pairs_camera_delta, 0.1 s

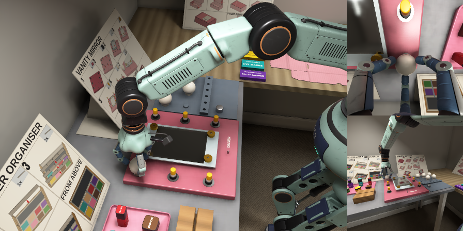R -105 137 982, -1 72 69, -65 52 -55, 49, tips 0 -31 146, 29 17 146, -28 16 146. Base. Camera 841, 1 -73 -68

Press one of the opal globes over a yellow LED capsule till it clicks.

position x=+1 y=-25 z=-16 rotation rx=+0.0 ry=+0.0 rz=-0.1 grip=+5 thumb thumb_x=+0 thumb_y=-4 thumb_z=+1 index index_x=+2 index_y=+0 index_z=+0 middle middle_x=-3 middle_y=+1 middle_z=+1 | base forward=+0 left=+0 turn_left=+0.0
